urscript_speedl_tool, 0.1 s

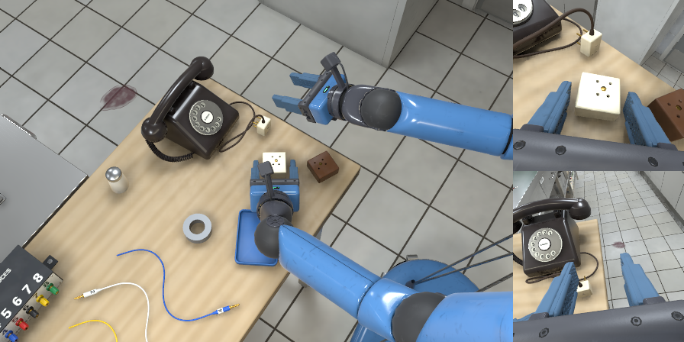R 35 981 668, -73 46 51, 57 0 82, 54. L 4 1084 542, 0 50 87, 100 -1 0, 66. Camera 1104, -3 90 44, 100 3 0

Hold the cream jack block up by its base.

speedl(in_tool([0.000, 0.000, 0.000, 0.00, 0.00, 0.00]), a=5) # right
rq_move(109) # right
speedl(in_tool([-0.002, 0.004, 0.000, 0.00, 0.00, 0.00]), a=5) # left
rq_move(166) # left
